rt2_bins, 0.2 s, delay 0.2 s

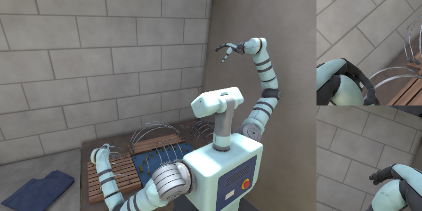R 378 -351 687, 62 35 -70, 78 -28 55, 81, tips 13 -10 103, 18 89 104, 3 90 105. L 569 319 125, 38 -24 -89, -86 26 -44, 0, tips 15 -33 90, 16 -43 92, 6 -37 56. Base. Camera -331 513 827, 78 -48 -40, -53 -85 0

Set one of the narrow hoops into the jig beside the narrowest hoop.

0 128 128 128 128 128 128 0 128 128 128 128 128 128 128 128 128 121 113 143 128 128 100 254 128 128 128 128 128 128 128 128 127 128 128 128
